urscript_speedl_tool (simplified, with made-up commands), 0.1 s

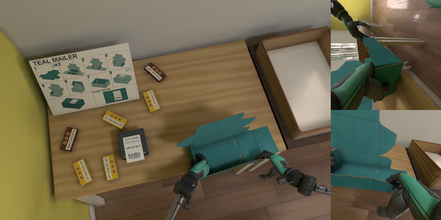R 410 1270 241, -47 88 -3, -6 0 100, 63, tips 14 8 124, 21 86 126, 4 86 125, -13 86 122, -27 88 109. L 126 1278 263, -23 71 66, -97 -13 -19, 4, tips 15 -39 123, 18 -59 125, 4 -57 124, -12 -56 120, -27 -56 109. Base. Camera 2121, 0 93 37, 100 0 0

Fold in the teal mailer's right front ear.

right: speedl(in_tool([-0.001, -0.089, 0.001, -0.10, 0.00, 0.18]), a=5)
right: rq_move(89)
right: set_thumb([0.000, 0.000, 0.000])
right: set_index([0.000, 0.000, 0.000])
right: set_middle([0.000, 0.000, 0.000])
right: set_ring([0.000, 0.000, 0.000])
right: set_little([0.000, 0.000, 0.000])
left: speedl(in_tool([0.005, 0.011, -0.002, 0.00, 0.00, 0.00]), a=5)
left: rq_move(255)
left: set_thumb([0.000, 0.000, 0.000])
left: set_index([0.000, 0.000, 0.000])
left: set_middle([0.000, 0.000, 0.000])
left: set_ring([0.000, 0.000, 0.000])
left: set_little([0.000, 0.000, 0.000])
set_base([0.000, 0.000, 0.00])
